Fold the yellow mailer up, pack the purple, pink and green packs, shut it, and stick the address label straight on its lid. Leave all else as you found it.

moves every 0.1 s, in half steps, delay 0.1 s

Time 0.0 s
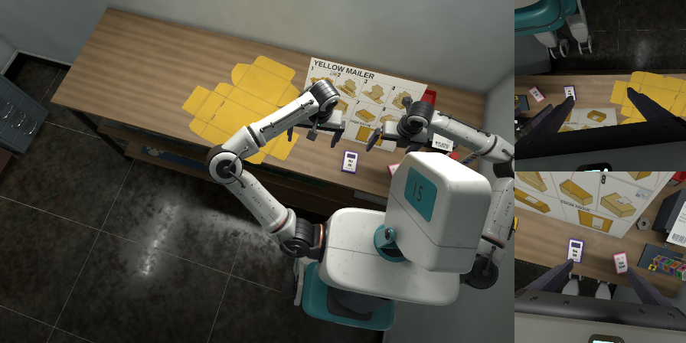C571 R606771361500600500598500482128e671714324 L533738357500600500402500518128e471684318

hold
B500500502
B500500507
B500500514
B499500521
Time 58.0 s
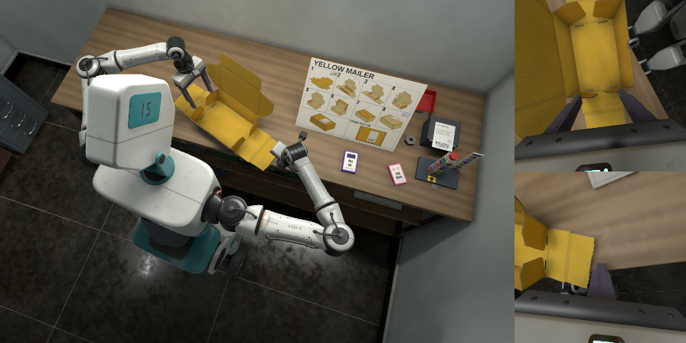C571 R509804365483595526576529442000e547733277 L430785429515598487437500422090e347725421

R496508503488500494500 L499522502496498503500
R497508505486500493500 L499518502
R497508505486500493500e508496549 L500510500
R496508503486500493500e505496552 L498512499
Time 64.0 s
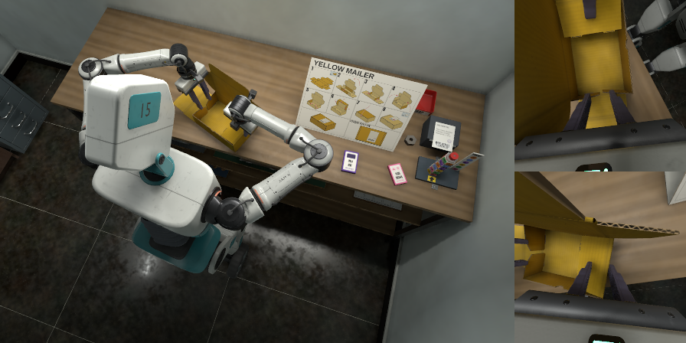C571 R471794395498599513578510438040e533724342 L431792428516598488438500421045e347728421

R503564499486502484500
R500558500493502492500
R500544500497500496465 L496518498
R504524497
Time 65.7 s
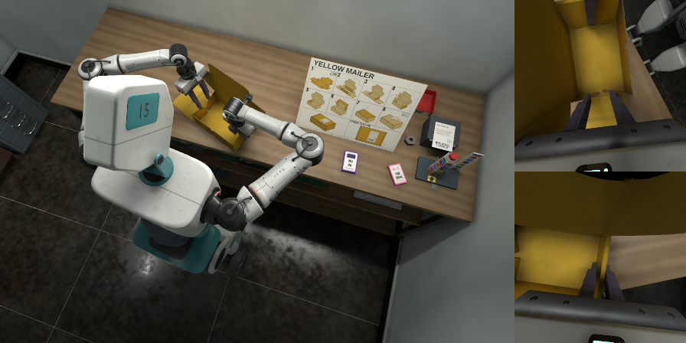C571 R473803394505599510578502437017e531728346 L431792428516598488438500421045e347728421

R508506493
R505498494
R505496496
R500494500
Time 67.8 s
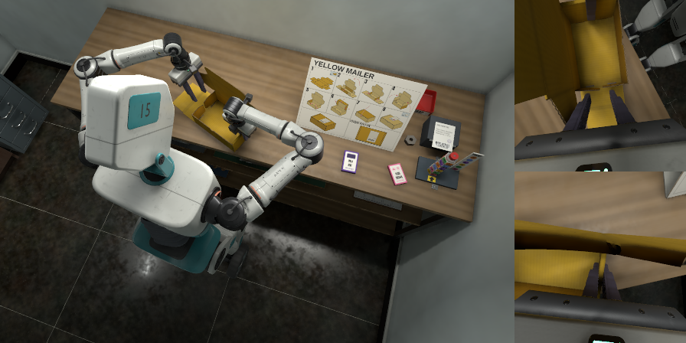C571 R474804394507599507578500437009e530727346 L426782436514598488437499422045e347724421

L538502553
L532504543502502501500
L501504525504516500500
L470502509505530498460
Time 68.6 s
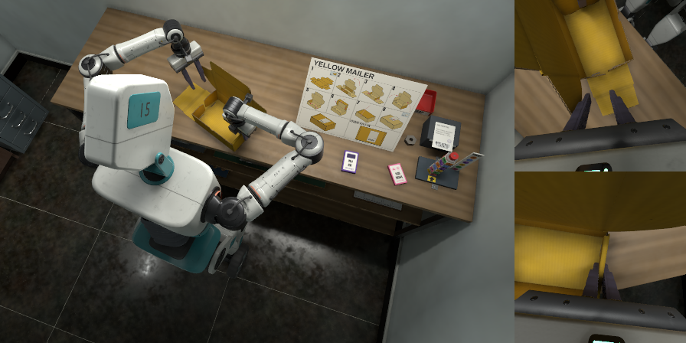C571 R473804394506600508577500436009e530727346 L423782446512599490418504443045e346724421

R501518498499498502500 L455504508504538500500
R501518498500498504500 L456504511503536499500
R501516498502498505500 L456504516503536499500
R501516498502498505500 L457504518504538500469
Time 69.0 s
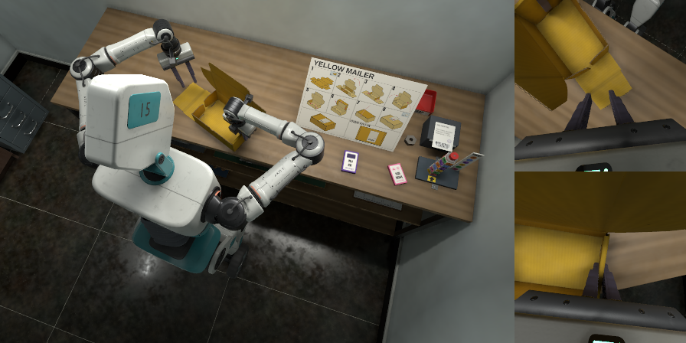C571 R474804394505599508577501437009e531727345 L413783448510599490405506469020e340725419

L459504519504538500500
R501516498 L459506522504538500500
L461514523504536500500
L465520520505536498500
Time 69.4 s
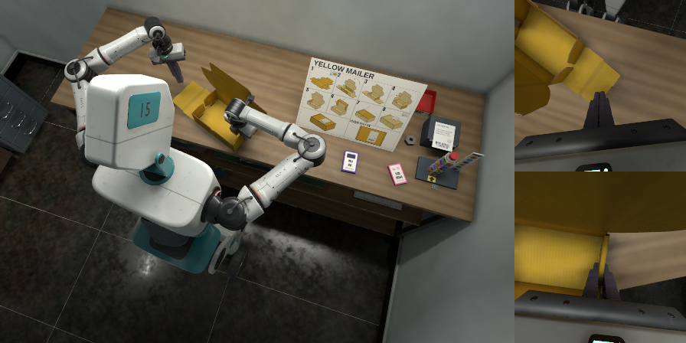C571 R474804394504599510577503437009e532727344 L403783452508599491400508497000e335726418

L471528517505538498500
L475536514504538500500e487508495
L481542511504538500500e490510497
L489546508505536498500e492514498
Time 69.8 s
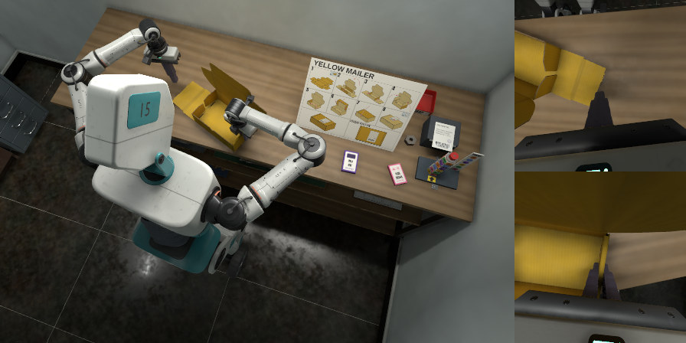C571 R474804394504599510577503437009e532727344 L397790455506600492404508525000e332729417

L495548504505536498500
L496548503505538498500
L499548502505538498500
L501544503504534500500
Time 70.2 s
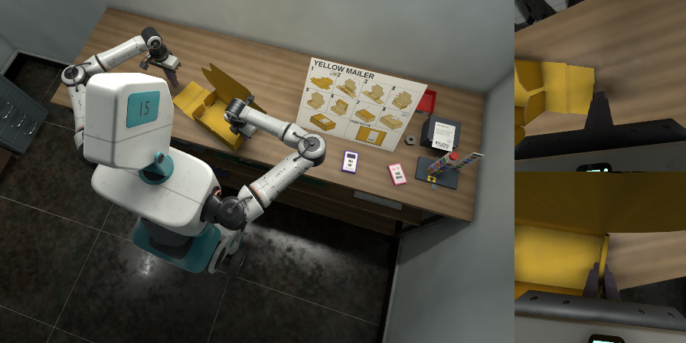C571 R474804394504599510577503437009e532727344 L396800456506600495415508552000e331732416

L502528501503520499500
hold
L500500500500502500500
hold
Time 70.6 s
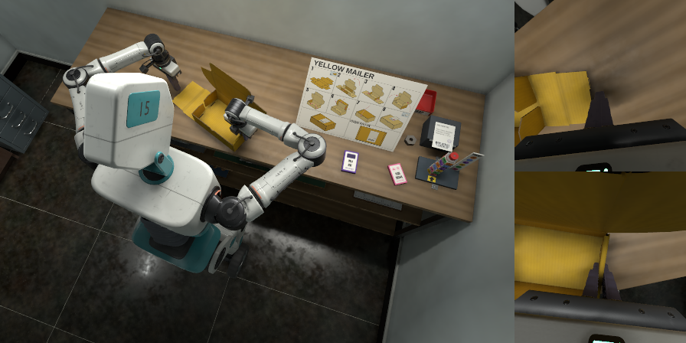C571 R474804394504599510577503437009e532727344 L396805456506600496422507562000e331734416

hold
L509516500
L516528499
L518522496496500495500
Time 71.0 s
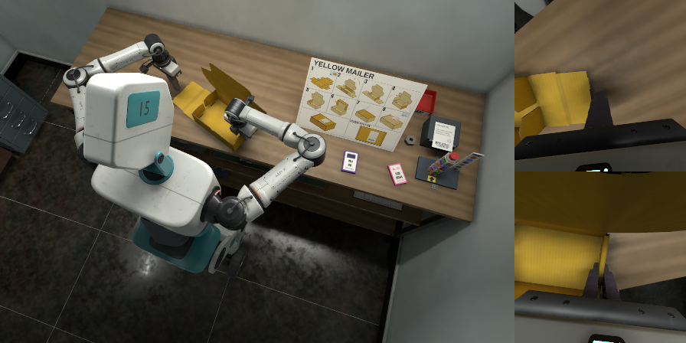C571 R474804394504599510577503437009e532727344 L397807456506600495422507563000e332735417

L515508492490500488500
R501516498497498501500 L508498493485498481500
R501518498496498498500 L504490497481494477500
R501518498495498497500 L505476498479492476500
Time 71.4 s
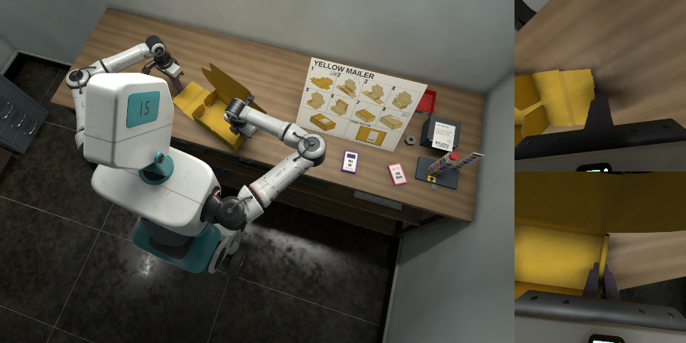C571 R474804394504599509577503437009e531726345 L399808455516598487423520561000e330737416

R501520498495498497500 L510466494482492475500
L517458489483492476500
L522454484485494481500
L529448479492496489500
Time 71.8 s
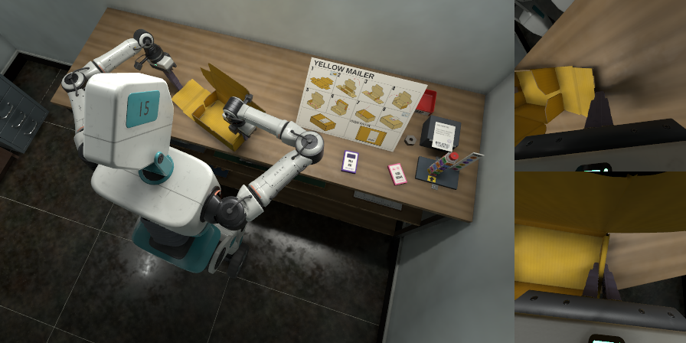C571 R473804394506600508577500437009e530726346 L401800453534591476425542552000e327737414

L536442474
L544442467501502498500
L551444461505504498500
L556450457506506501500
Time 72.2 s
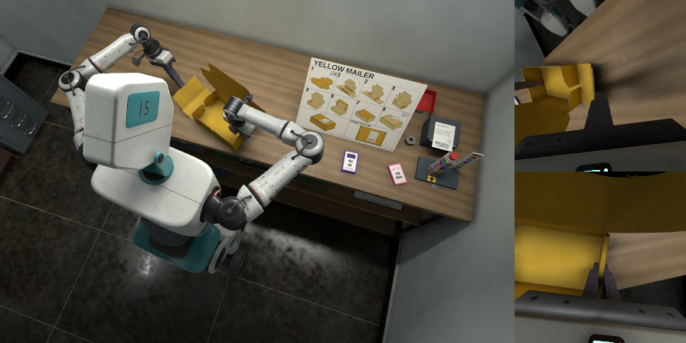C571 R473804394506600508577500437009e530726346 L409787447538589475427545551000e327734415

L560460452506508505500e528474515
L564474450512508515500
L561488451518506523540
L549502462518504523540
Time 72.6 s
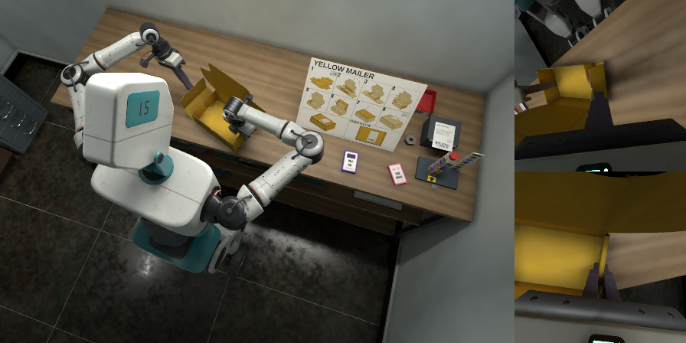C571 R473804394506600508577500437009e530726346 L422779436529594481427535559000e337728418

L530516477514502521540
L514528491511500517540
L502534501510500512540
L495538504505500507540
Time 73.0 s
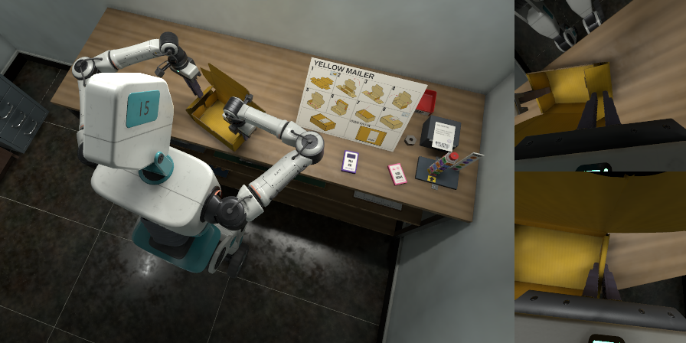C571 R473804394506600508578500437009e530726346 L427782432515598492424517562036e344726420

L495540504501500503531
L502538501496502495500
L508532497491502491466
L525518482
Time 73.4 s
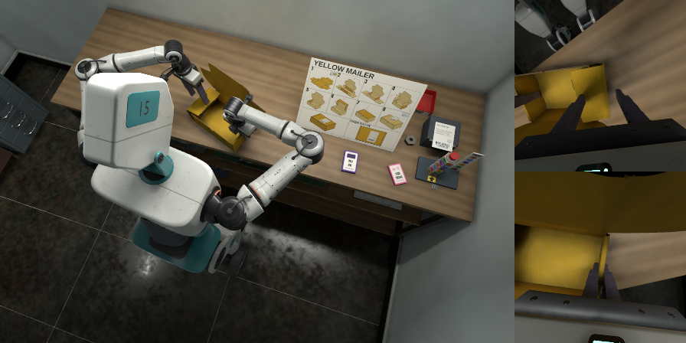C571 R473804394506600508578500437009e530726346 L427790432516598491424518563074e343730420

L542504467497500496500
L533500474
L513500493500500500500
hold
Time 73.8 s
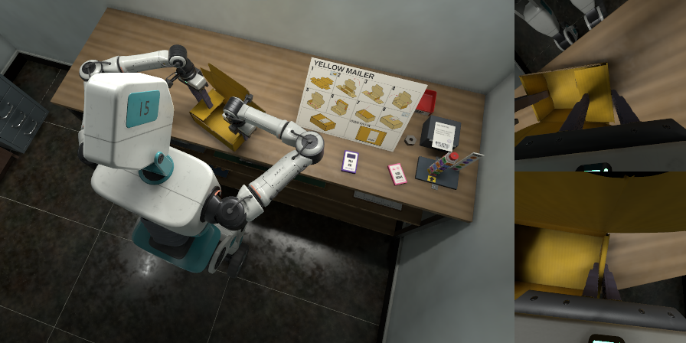C571 R474804394506600508578500437009e530726346 L433791427518598489425521562041e347730421

hold
hold
hold
hold
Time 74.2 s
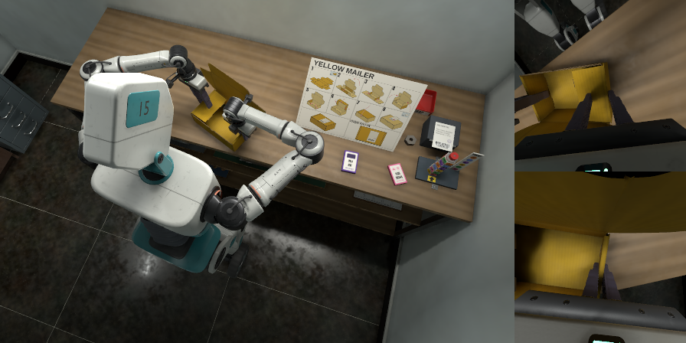C571 R473804394506600508578500437009e530726346 L433791427518598489425521562041e347730421

hold
L503502504
hold
hold
hold
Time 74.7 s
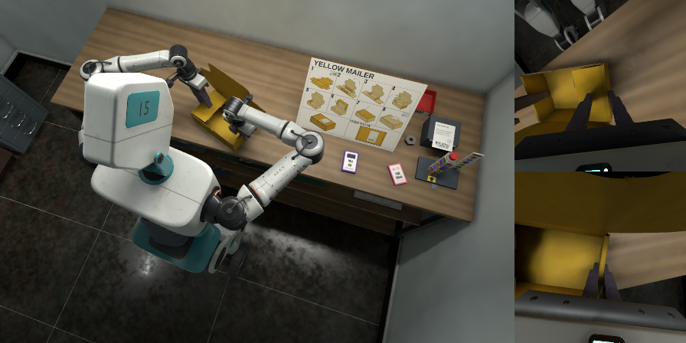C571 R473804394506600508578500437009e530726346 L433791427518598489425521562041e347730421

Re500512500 L501520503510498512500e521488504
L500540504519498523493
L501554503519500523500
L498562504514500516500
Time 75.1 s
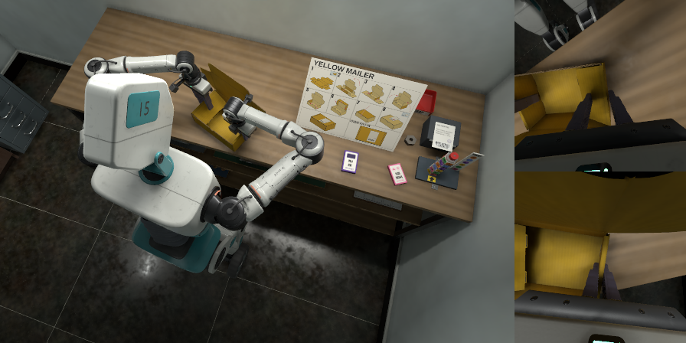C571 R474804394506600508578500437009e530726346 L433797428506600500423505563035e354729422

L499558502507498508500
L499542502503500504466
L495520504
L495512504
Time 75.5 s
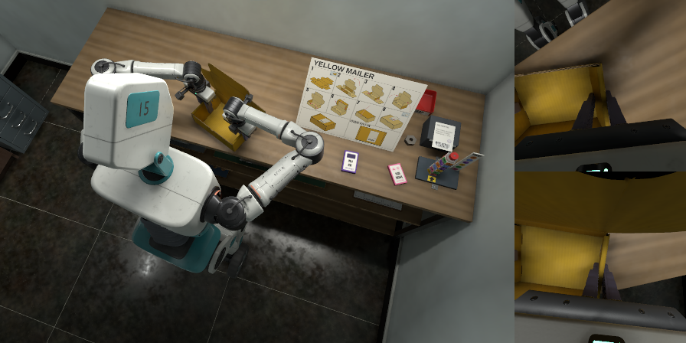C571 R474804394506600508578500437009e530726346 L432803428503600503422500563024e356731422

L492510507499500502500
L489506508
L489502508
L492500507
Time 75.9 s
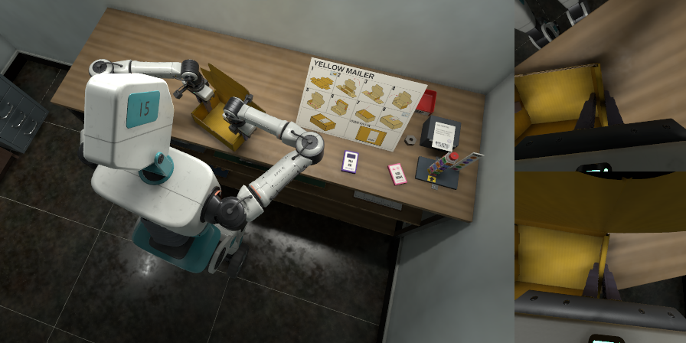C571 R474804394506600508578500437009e531726346 L431803429504600502423502563016e354731422

hold
hold
L500512500
L500524500
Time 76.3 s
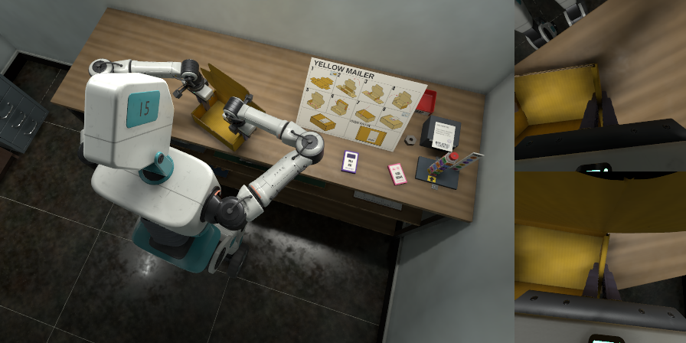C571 R474804394506600508578500437009e531726346 L430803430502600503422500563009e354731422

L500536500
L500546500
hold
L498544499
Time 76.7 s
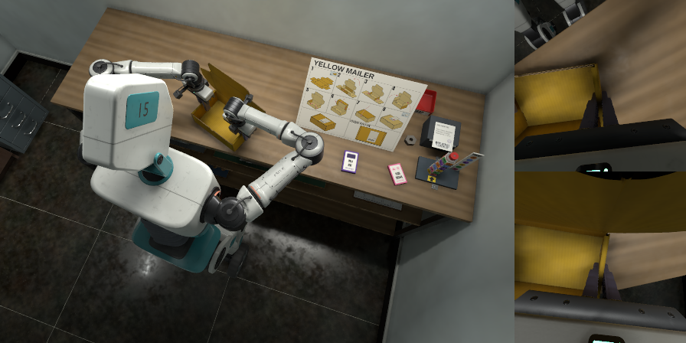C571 R474804394506600508578500437009e530727346 L430803430502600504423499563009e355731422

hold
L498544499
hold
hold
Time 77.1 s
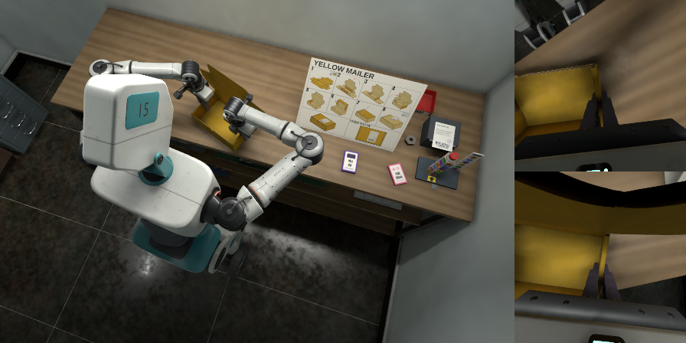C571 R474804394506600508578500437009e530727346 L430804430502600504423499563009e354731422

hold
hold
R500508500 L499522502
R500494500 L499498502
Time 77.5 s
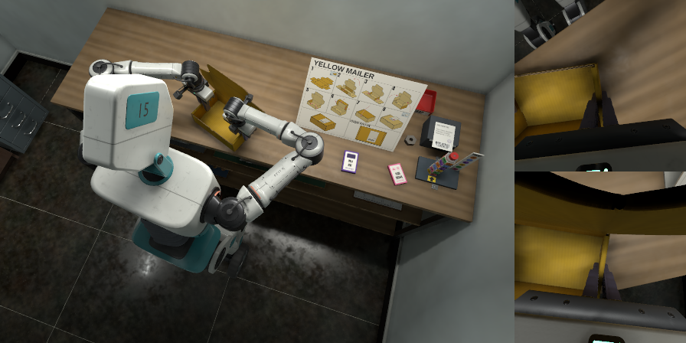C571 R474804394506600508578500437009e530727346 L430804430502600504423499563009e354731422

R495458493 L494460495
R485422481 L488422485
R471412465 L474412468
R465428459 L465426459
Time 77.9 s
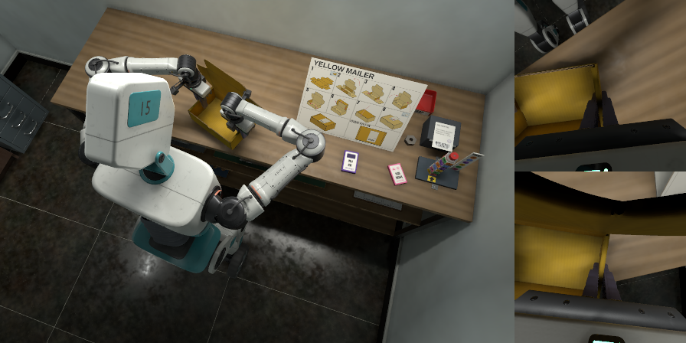C571 R470790390506600507577500436009e530720345 L427791426502600503423500564009e351725422

R476458472500498500500 L474458471
R490486488
L500500500
hold
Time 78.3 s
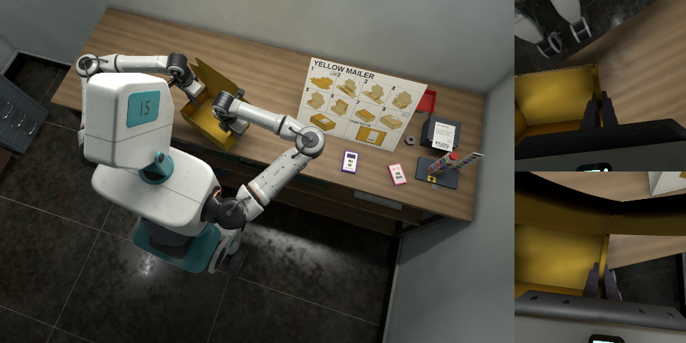C571 R467785386506600506577500436009e529717346 L424785422502600502423500564009e348723421

R500502500
B500500497
B500500490
B499500482
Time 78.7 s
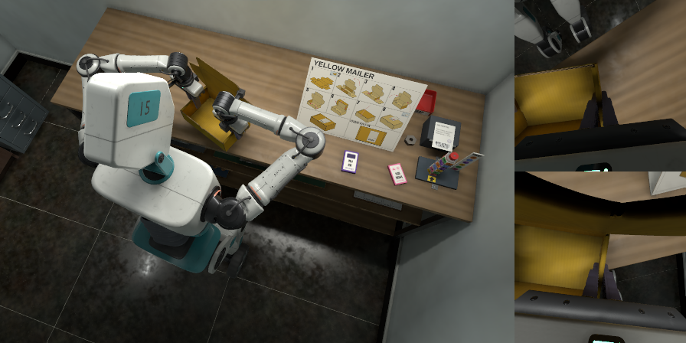C571 R468785385506600506576500436009e530717344 L426785422502600502424500564009e349723422

L500500500 B499500475
L500500500 B499500468
B499500462
B498500456
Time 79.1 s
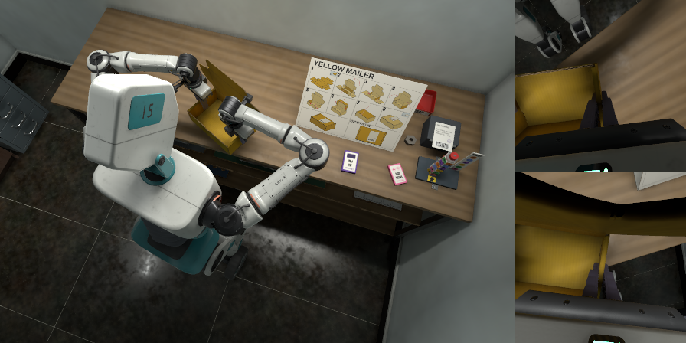C571 R475785379506600506570500429009e532717332 L436785420503600502430500571009e360723427

R501500498 B498500449
L503500499 B498500443
B498500439
B498500434
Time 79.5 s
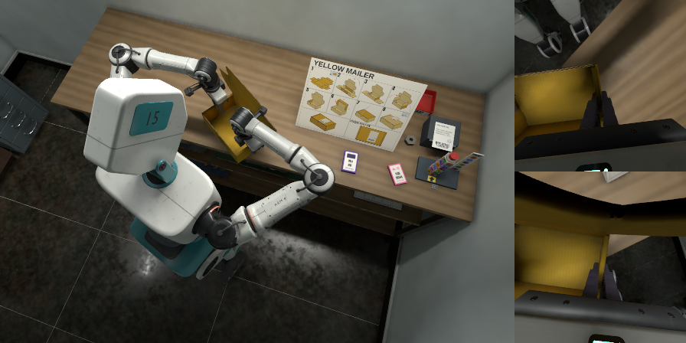C571 R486785367507600505557500418009e534717311 L454785413503600502443500582009e380723433

B498500430
B498500426
B497501423
B497501420
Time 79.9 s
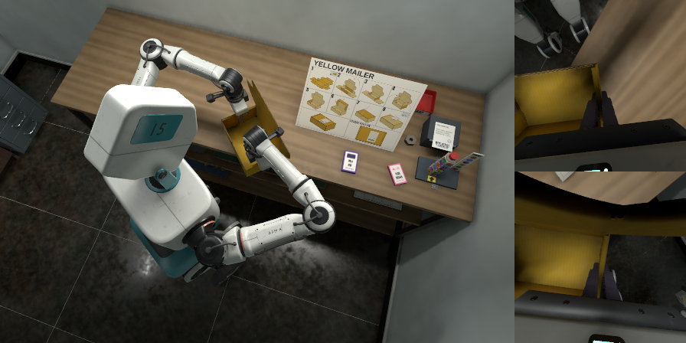C571 R496785348508600503537500407009e531717283 L476785400503600501463500593009e408723436

R498500499 B497500418
B498500417
R501500498 B497500416
B497500416
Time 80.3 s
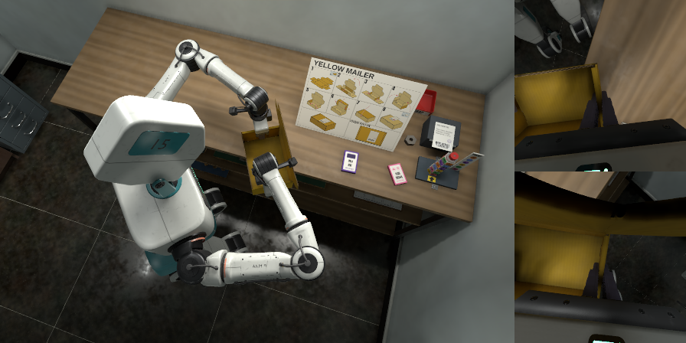C571 R503785324508600501513500401009e520717252 L496785380503600500487500599009e439723431

L500500500 B497500417
B498500418
B498500420
B497501423
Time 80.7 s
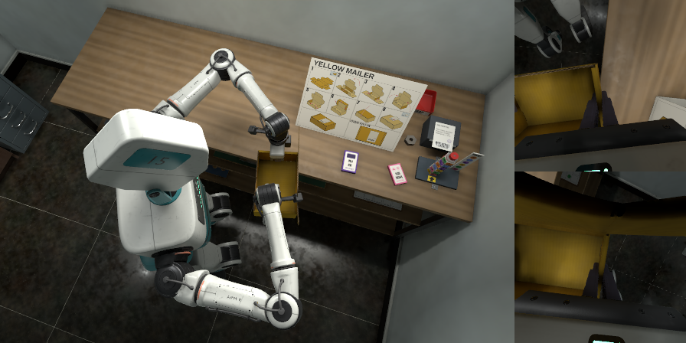C571 R503785300508600499488500401009e502717226 L511785356503600499512500599009e468723420

B497501426
L499500502 B498500429
B498500433
R500500500 B498500438
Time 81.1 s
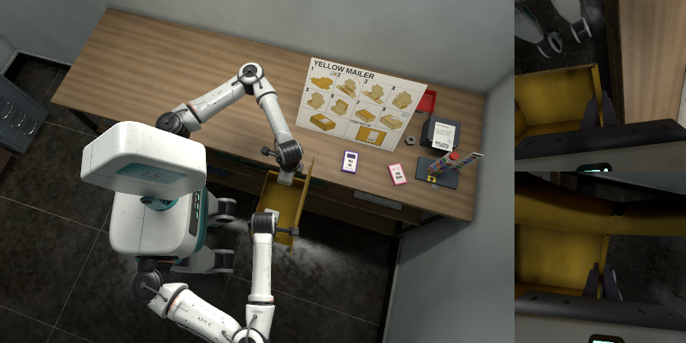C571 R499785280508600497467500406009e482717207 L518785332503600499533500594009e490723404

B498500443
B498500449
B498500455
R499500502 B499500461
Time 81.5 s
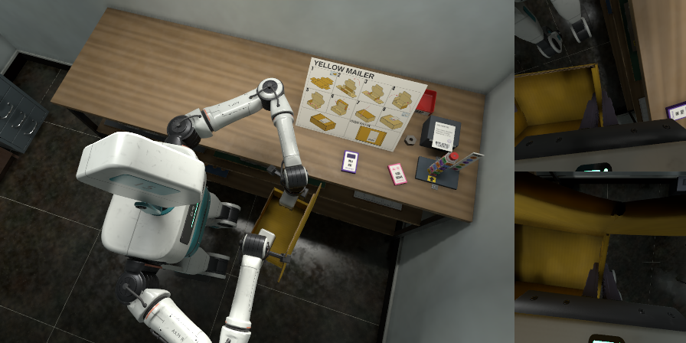C571 R492785265507600496452500412009e464717197 L520785315503600498548500588009e504723390

L501500503 B499500468
B499500475
B500500482
R499500502 L501500503 B500500489
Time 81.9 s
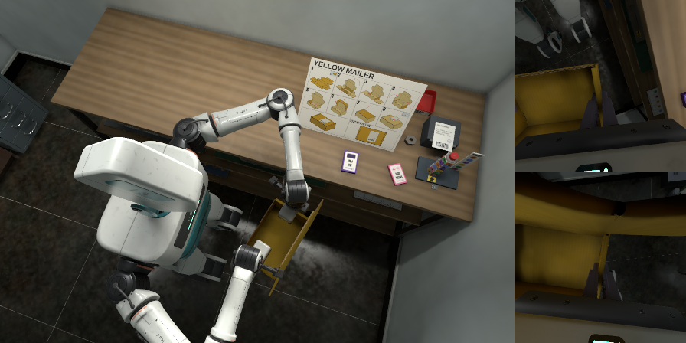C571 R488785259507600495445500416009e455717193 L520785306503600498555500584009e510723382

R502500501
B505500499
B514500499
B523500497
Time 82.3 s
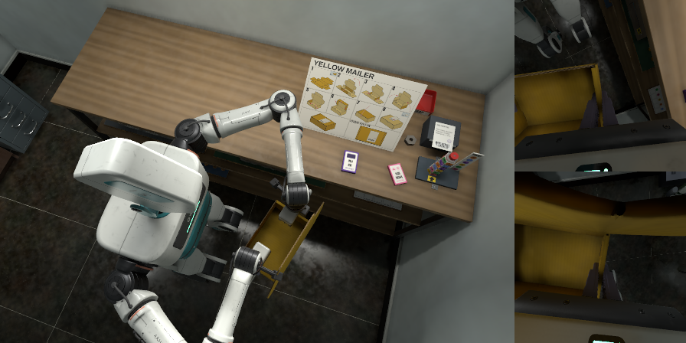C571 R490785258508600495445500417009e456717192 L522785304503600498555500583009e513723380

L503502499 B532500496
B540500495
B548500495
B554500494
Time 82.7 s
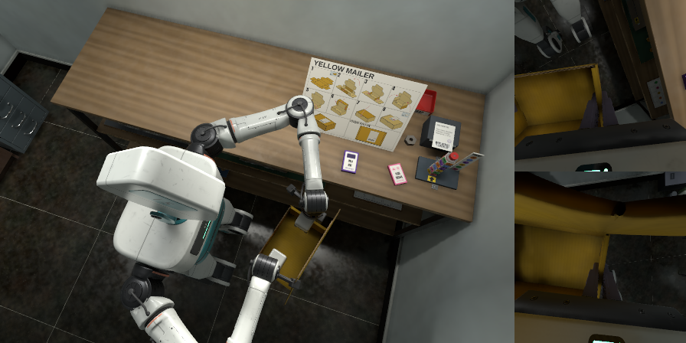C571 R506785251507600495444500417009e471717186 L538785297503600498556500583009e530723374

B559499493
B563499493
B566500493
R500500500 B569500492
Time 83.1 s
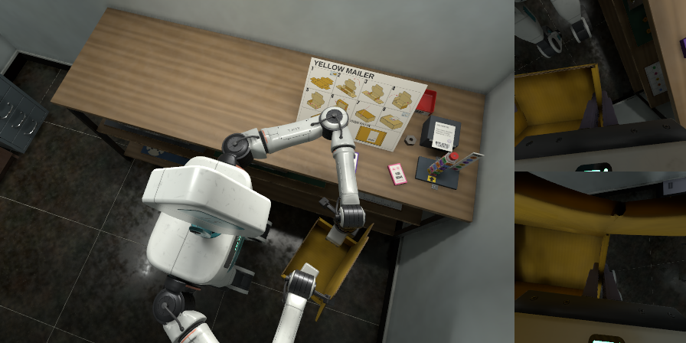C571 R530785240507600495442500419009e494717176 L563785286503600498558500581009e557723362

B570499492
B569499492
B567500492
B564500493
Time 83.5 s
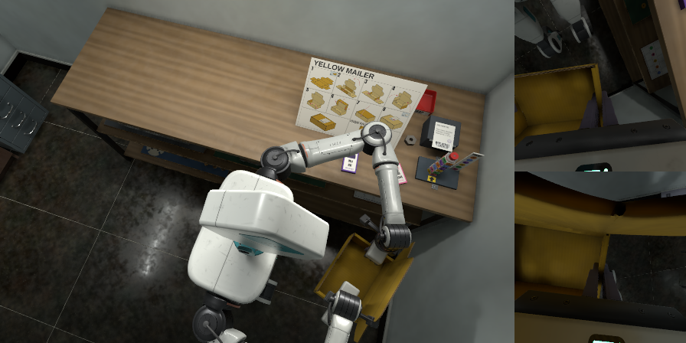C571 R557785227507600495440500420009e519717164 L592785272502600498560500580009e587723349

B560500494
B554499494
B548499494
B542500495
